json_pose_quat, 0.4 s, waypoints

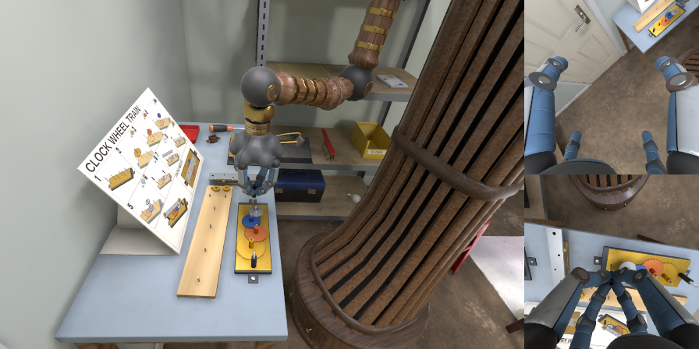R 520 -72 95, 0 0 -100, 82 58 0, 8, tips 0 -14 178, 14 0 179, -1 13 179, -13 0 179. L 427 566 582, 49 -16 -86, -27 -96 2, 195, tips 0 110 179, 110 0 179, 0 -110 179, -110 0 179. Camera 720 447 575, -31 -73 -61, -94 35 6
{"right": {"position": [0.520, -0.072, 0.095], "rotation": [0.001, 0.460, 0.888, 0.000], "gripper": 0.008, "thumb": [0.000, -0.014, 0.178], "index": [0.014, 0.000, 0.179], "middle": [-0.001, 0.013, 0.179], "ring": [-0.013, 0.000, 0.179]}, "left": {"position": [0.427, 0.566, 0.582], "rotation": [0.046, 0.955, -0.131, 0.263], "gripper": 0.195, "thumb": [0.000, 0.110, 0.179], "index": [0.110, 0.000, 0.179], "middle": [0.000, -0.110, 0.179], "ring": [-0.110, 0.000, 0.179]}}

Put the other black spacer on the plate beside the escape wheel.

{"right": {"position": [0.519, -0.072, 0.085], "gripper": 0.000, "thumb": [0.000, -0.005, 0.173], "index": [-0.001, -0.001, 0.170], "middle": [0.000, -0.001, 0.170], "ring": [0.001, 0.000, 0.170]}, "left": {"rotation": [0.045, 0.955, -0.131, 0.263]}}
